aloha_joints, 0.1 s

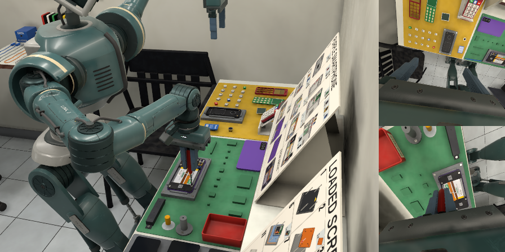R joints 89 42 -95 116 -93 85 -8, 393 -138 94, -1 0 -100, -99 13 1, 14. L joints -12 123 30 109 125 -92 32, 365 338 320, 0 0 -100, 0 -100 0, 110. Torso joints 362. Base. Camera 698 -992 759, -28 81 -51, 95 29 -7
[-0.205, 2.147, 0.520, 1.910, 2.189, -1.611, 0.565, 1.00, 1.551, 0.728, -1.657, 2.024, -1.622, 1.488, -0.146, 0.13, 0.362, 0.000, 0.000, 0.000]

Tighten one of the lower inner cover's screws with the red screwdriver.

[-0.205, 2.147, 0.520, 1.909, 2.190, -1.611, 0.565, 1.00, 1.534, 0.731, -1.640, 2.026, -1.632, 1.496, 0.334, 0.00, 0.362, 0.000, 0.000, 0.000]
